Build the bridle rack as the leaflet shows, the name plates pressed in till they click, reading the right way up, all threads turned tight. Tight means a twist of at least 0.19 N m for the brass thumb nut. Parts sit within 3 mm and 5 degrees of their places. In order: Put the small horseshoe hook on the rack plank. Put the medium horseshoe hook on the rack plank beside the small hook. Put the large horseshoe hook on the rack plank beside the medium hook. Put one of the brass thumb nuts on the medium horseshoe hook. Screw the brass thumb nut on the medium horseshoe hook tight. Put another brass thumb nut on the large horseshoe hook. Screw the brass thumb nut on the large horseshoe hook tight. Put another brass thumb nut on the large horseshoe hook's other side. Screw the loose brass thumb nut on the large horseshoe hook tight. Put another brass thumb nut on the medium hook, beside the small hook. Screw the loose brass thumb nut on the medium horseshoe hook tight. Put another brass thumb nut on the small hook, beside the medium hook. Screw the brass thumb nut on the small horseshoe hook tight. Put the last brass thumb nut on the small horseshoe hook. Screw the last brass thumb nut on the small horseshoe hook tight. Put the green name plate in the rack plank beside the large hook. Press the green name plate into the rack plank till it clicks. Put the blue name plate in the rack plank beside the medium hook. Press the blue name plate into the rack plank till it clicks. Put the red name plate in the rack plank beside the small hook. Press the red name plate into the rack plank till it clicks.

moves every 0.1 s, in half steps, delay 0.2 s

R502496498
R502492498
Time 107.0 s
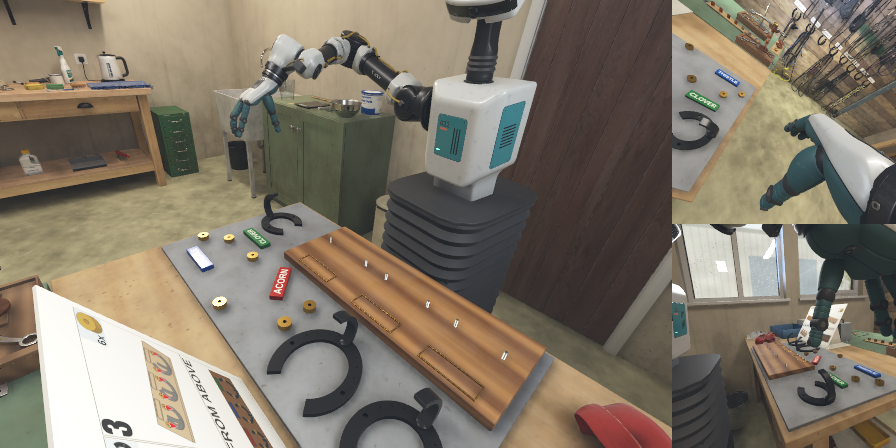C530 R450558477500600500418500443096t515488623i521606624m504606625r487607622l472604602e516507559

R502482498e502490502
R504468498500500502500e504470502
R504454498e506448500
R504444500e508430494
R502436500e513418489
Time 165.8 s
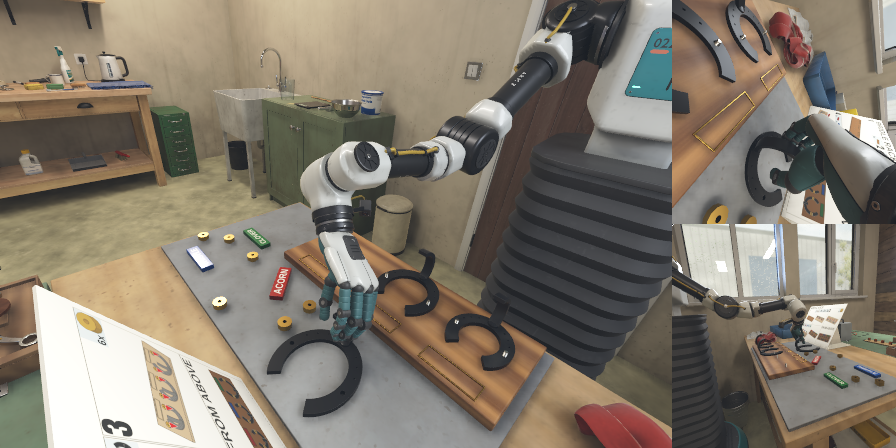C530 R507596339469590470570500429034t515522625i521572625m504572625r487572622l472575609e570543409

Rt500506500i500495500m500495500r500494500l500495500
hold
Rt500506500i500495500m500495500r500494499l500495500
Rt500505500i500495500m500495500r500494499l500495500
Rt500505500i500495500m500495500r500494500l500495500
Rt500505500i500495500m500495500l500495500
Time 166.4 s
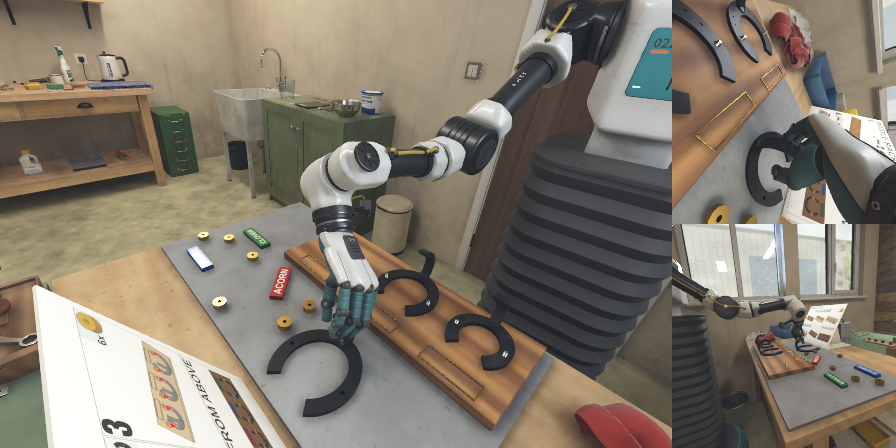C530 R507596339469590470570500429023t515528625i521566625m504566625r487566622l472569609e570543409

Rt500505500i500497500m500495500r500495500l500495500
Rt500505500i500500499m500495500r500494500l500495500
Rt500505500i500501500m500495500l500495500
Rt500505500m500495500r500495500l500495500
Rt500505500m500495500r500495500l500495500
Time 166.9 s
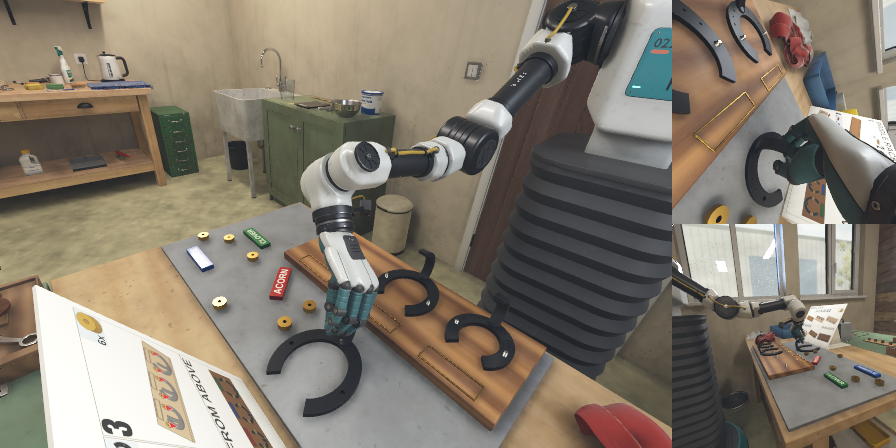C530 R507596339469590470570500429009t515536625i521562625m504558625r487557622l472561609e570543409

Rt500505500m500494500l500495500
Rt501507498i500495499m500498499r500499500
Rt503524489i499485495m500494496
Rt506539475i499476490m501489493
Rt508544463i498472485m501485491
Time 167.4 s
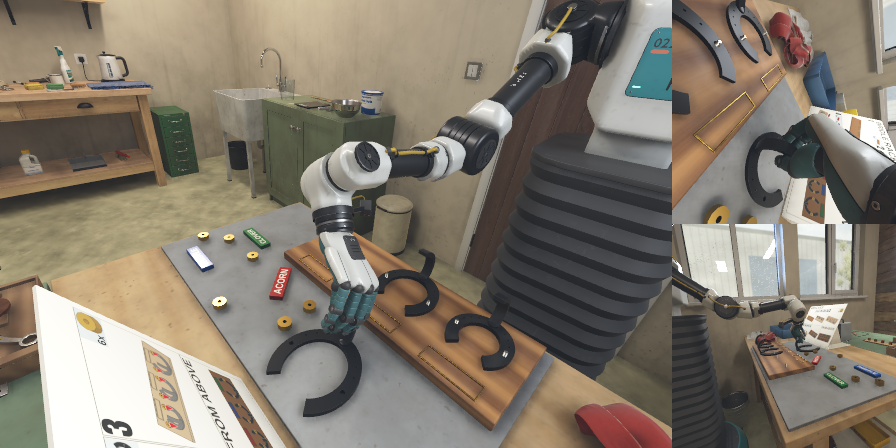C530 R507596339469591470570500429000t516544624i521561625m504553626r487552622l472554609e570543409

R504492500t507540467
Rt506533473i493473486
R504492498500500500500t507530476i496472485
R504492500
R504482500
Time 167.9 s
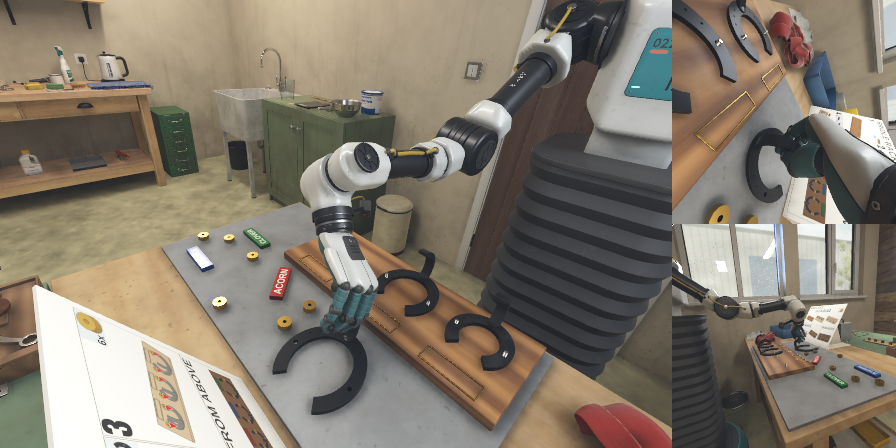C530 R507596339469591471570500428000t516556617i523557624m505549622r487552622l472554609e570544409

R504466500
R504440506
R507416520t508530477i498471484
R512408551
R516428585498498498500m500488493
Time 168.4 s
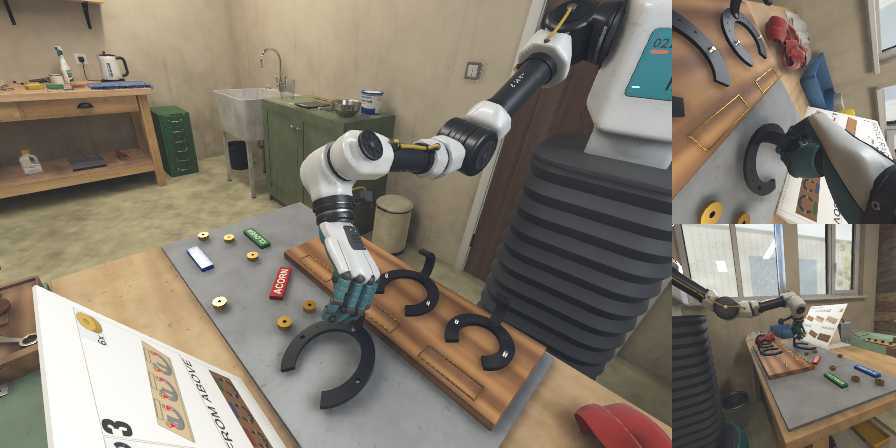C530 R507590340470591471570500428000t515557617i522557624m505549622r487552622l472554609e570544410

R519452611
R520470623500498498500t508529477
R520476625500498500500
R522478625t507529478i498470483
R522478625500498498500
